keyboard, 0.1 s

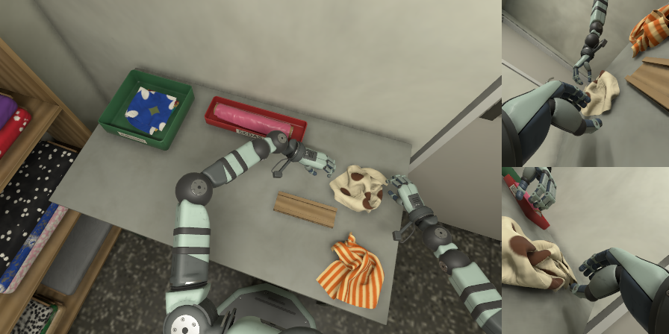R 443 901 334, -16 77 61, -20 -63 75, 26, tips 13 20 104, 18 59 105, 3 59 105, -10 59 102. L 224 892 379, 42 90 -10, -87 43 23, 34, tips 13 -16 104, 18 -63 105, 3 -63 106, -10 -64 102. Base. Camera 957, -1 91 41, 100 1 0

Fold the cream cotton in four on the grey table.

R> w1 L> x1
